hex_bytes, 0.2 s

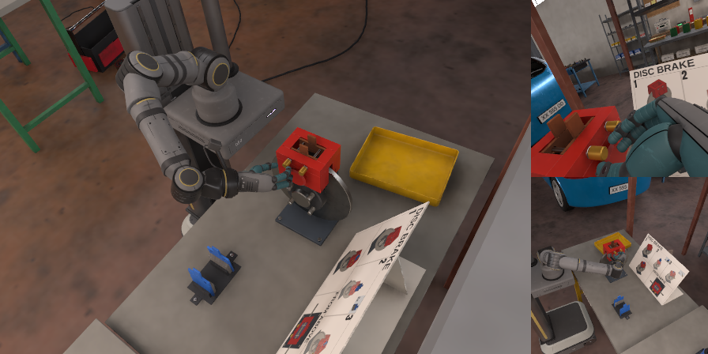R -51 724 608, 53 42 74, 81 0 -58, 22, tips 13 22 104, 18 56 105, 4 57 105. Base. Camera 993, -9 77 63, 99 12 0

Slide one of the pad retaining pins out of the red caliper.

8257FD862800800800BB68018158008007EE7FF8007F3800800800800
